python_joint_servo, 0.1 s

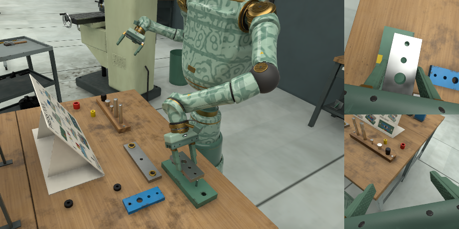R joints -32 23 55 114 -118 89 -111, 273 -483 238, 74 35 -57, 62 -70 37, 110. L joints 60 49 -93 89 82 -102 -7, 418 393 101, -2 46 -89, 100 2 -1, 56. Torso joints 510. Base. Camera 842 901 699, -48 -71 -52, -85 52 8
right.servo_j([-0.562, 0.405, 0.954, 1.991, -2.053, 1.549, -1.944])
right.gripper.move(0.110)
left.servo_j([1.053, 0.856, -1.620, 1.546, 1.439, -1.788, -0.123])
left.gripper.move(0.056)
torso.move(0.510)
base.move(0.000, 0.000, 0.000)

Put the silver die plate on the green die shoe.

right.servo_j([-0.561, 0.406, 0.953, 1.987, -2.053, 1.549, -1.945])
left.servo_j([1.037, 0.866, -1.633, 1.594, 1.437, -1.810, -0.059])
left.gripper.move(0.046)
